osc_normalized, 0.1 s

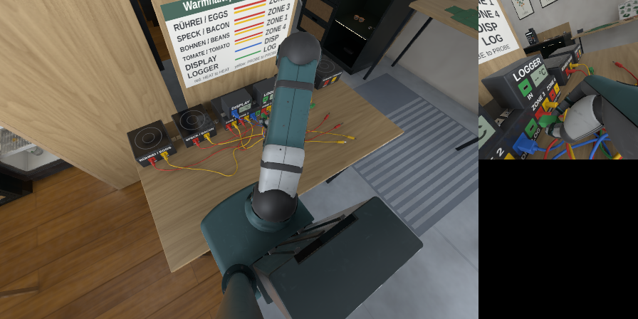R 455 -290 874, 87 1 -50, 1 -100 1, 5, tips 13 32 125, 15 59 127, 6 45 63. Base. Head -31 62. Camera -5 140 1579, 40 -24 -88, -51 -86 0

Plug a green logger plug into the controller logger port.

[0.019, -0.003, -0.031, 0.022, -0.013, -0.003, 1.00, 0.000, 0.000, 0.000, 0.000, 0.000, 0.000, 0.000, 0.000, 0.000, 0.000, 0.000, 0.000, 0.000, 0.000]
